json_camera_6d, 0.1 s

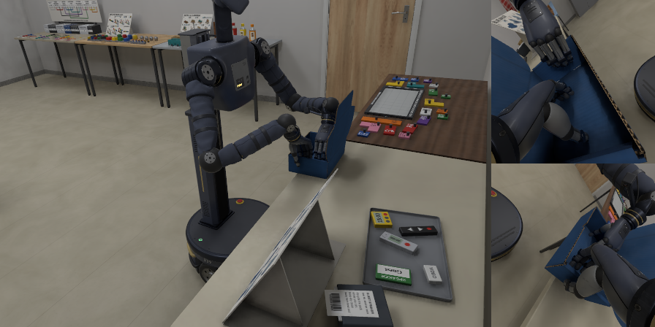R 224 -6 1554, 20 93 30, 45 -36 82, 29, tips 16 28 123, 21 71 125, 4 72 125, -12 69 121, -28 71 109. L 333 -40 1669, 7 88 46, 41 -45 79, 86, tips 15 5 124, 21 -96 125, 4 -95 125, -12 -97 122, -28 -96 107. Base. Camera 1543, -6 -88 -48
{"right": {"position": [0.224, -0.006, 1.554], "rotation": [-0.873, 0.026, 0.488, 0.446, -0.362, 0.818], "gripper": 0.029, "thumb": [0.016, 0.028, 0.123], "index": [0.021, 0.071, 0.125], "middle": [0.004, 0.072, 0.125], "ring": [-0.012, 0.069, 0.121], "little": [-0.028, 0.071, 0.109]}, "left": {"position": [0.333, -0.040, 1.669], "rotation": [-0.909, -0.136, 0.393, 0.410, -0.449, 0.794], "gripper": 0.086, "thumb": [0.015, 0.005, 0.124], "index": [0.021, -0.096, 0.125], "middle": [0.004, -0.095, 0.125], "ring": [-0.012, -0.097, 0.122], "little": [-0.028, -0.096, 0.107]}, "base": [0.000, 0.000, 0.000]}

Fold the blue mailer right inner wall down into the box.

{"right": {"position": [0.222, 0.002, 1.555], "rotation": [-0.878, 0.037, 0.477, 0.439, -0.334, 0.834], "gripper": 0.019, "thumb": [0.016, 0.035, 0.122], "index": [0.021, 0.066, 0.124], "middle": [0.004, 0.068, 0.124], "ring": [-0.012, 0.067, 0.121], "little": [-0.028, 0.069, 0.109]}, "left": {"position": [0.334, -0.029, 1.678], "rotation": [-0.909, -0.149, 0.388, 0.412, -0.447, 0.794], "gripper": 0.083, "thumb": [0.015, 0.001, 0.125], "index": [0.021, -0.096, 0.125], "middle": [0.004, -0.096, 0.126], "ring": [-0.012, -0.097, 0.122], "little": [-0.028, -0.098, 0.106]}, "base": [0.000, 0.000, 0.000]}
